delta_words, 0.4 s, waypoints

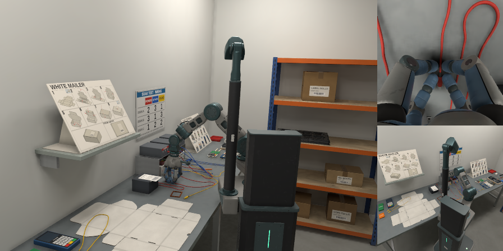R -84 712 1820, -8 100 3, -91 -6 -40, 18, tips 0 -18 157, 18 0 157, 0 19 158, -19 0 158. Base. Camera 731, 1 20 98, 100 -3 0

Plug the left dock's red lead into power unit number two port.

R up 2 tipaway 0 close 11t500506501i495500500m500495500r506500500 B500500500
